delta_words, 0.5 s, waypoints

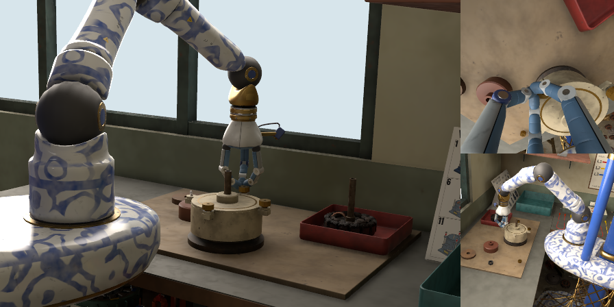R 35 356 1496, 0 100 1, -16 1 -99, 4, tips 0 -8 144, 10 -10 140, -7 -2 142. Base. Camera 473, 1 19 98, 100 -3 0

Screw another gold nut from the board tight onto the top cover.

R right 1 down 1 near 7 tipnear 1 cw 26 close 4t500508496i487508496m510501496 B500500500
